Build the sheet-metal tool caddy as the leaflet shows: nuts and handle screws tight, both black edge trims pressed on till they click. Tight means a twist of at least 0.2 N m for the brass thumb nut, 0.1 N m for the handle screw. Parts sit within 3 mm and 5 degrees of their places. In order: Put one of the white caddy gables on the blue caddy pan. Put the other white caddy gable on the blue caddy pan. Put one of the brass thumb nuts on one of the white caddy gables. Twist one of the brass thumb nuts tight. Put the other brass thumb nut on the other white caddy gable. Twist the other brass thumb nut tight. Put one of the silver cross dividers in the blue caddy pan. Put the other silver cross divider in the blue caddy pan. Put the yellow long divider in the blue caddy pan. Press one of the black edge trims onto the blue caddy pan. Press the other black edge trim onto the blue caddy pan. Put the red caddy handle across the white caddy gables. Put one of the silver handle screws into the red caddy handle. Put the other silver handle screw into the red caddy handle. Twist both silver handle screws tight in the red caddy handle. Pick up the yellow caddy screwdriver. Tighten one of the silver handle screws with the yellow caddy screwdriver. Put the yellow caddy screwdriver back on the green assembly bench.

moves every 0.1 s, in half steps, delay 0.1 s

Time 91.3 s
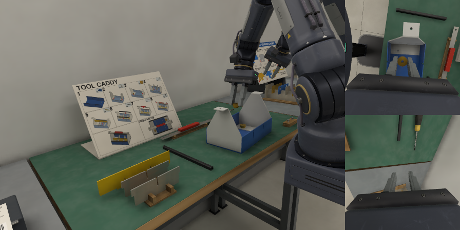C518 R611551545479586546426455551031e613462451 L554569467477594474426500567025e566464424

L511568490e511526542
L498562485
L490556483
L488554482
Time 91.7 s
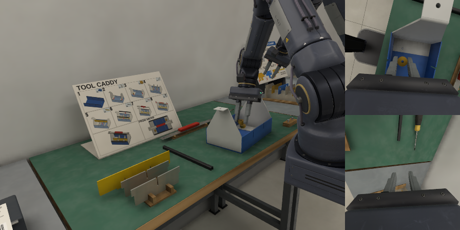C518 R611551545479586546426455551031e613462451 L556584466479594473422501562025e567469432

L488550482
L490540485
L494524490
L499506496
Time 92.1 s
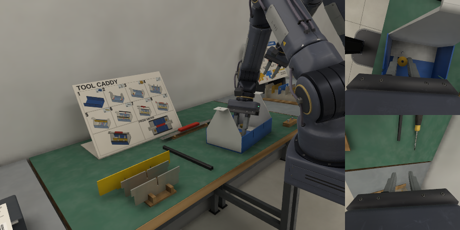C518 R611551545479586546426455551031e613462451 L553594462479594473422501562025e566473436

hold
hold
hold
L493502488
L485506479502498501500
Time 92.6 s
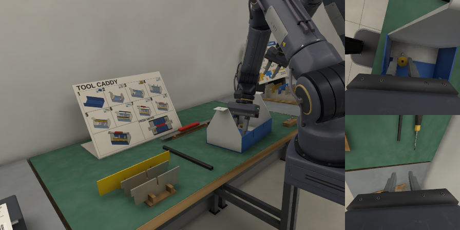C518 R611551545479586546426455551031e613462451 L553594462479594473422500562025e566473436

L487508480
L493508488
L498508493
L501508496
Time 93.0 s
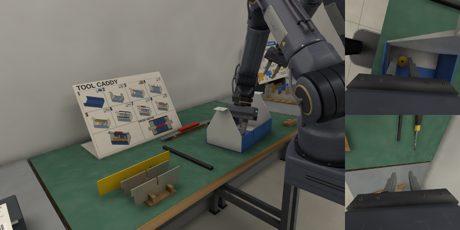C518 R611551545479586546426455551031e613462451 L550596459479594473421500562025e565473436

L501506498
L501502498
hold
hold
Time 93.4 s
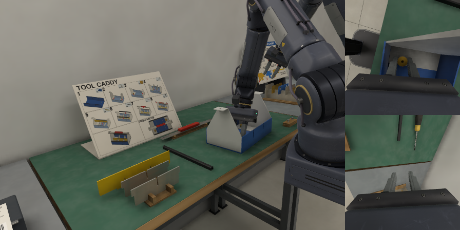C518 R611551545479586546426455551031e613462451 L550598459479594473421500562025e565474436

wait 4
L501502496
L501506496
L501508498
L501506498
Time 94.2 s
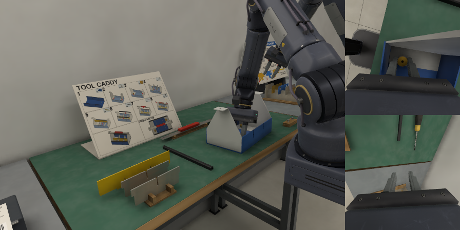C518 R611551545479586546426455551031e613462451 L550599459479594473421500562025e565475437

hold
hold
L501504498500500500514
L501504498500500500506
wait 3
